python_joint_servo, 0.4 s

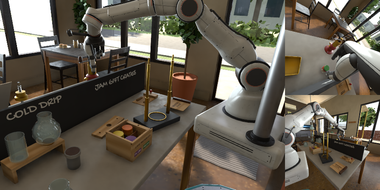R joints -31 44 60 -59 72 50, 776 295 1014, 0 -7 -100, 91 -42 3, 37, tips 21 26 177, 22 107 178, 9 62 106, -14 57 94, -30 55 85. Torso joints 514. Base. Camera -212 884 1322, 66 -65 -38, -69 -72 4
arm.servo_j([-0.538, 0.761, 1.051, -1.023, 1.250, 0.866])
arm.gripper.move(0.037)
arm.move_thumb(0.021, 0.026, 0.177)
arm.move_index(0.022, 0.107, 0.178)
arm.move_middle(0.009, 0.062, 0.106)
arm.move_ring(-0.014, 0.057, 0.094)
arm.move_little(-0.030, 0.055, 0.085)
torso.move(0.514)
base.move(0.000, 0.000, 0.000)

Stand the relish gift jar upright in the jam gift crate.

arm.servo_j([-0.511, 1.005, 0.821, -1.172, 1.369, 0.617])
arm.move_index(0.021, 0.107, 0.178)
arm.move_middle(0.009, 0.062, 0.105)
arm.move_ring(-0.014, 0.057, 0.093)
arm.move_little(-0.030, 0.055, 0.084)
